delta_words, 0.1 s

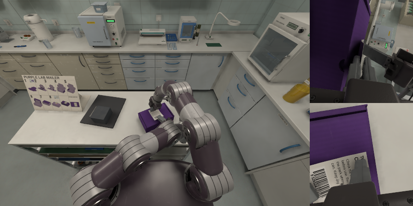R -22 736 536, -26 96 7, -44 -18 88, 0. L 34 731 459, -63 21 75, -14 -98 16, 8. Base. Camera 829, 0 77 63, 100 0 0

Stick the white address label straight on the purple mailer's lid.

R down 5 tipaway 0 open 1 L up 3 near 3 tipaway 0 open 1 B500500500
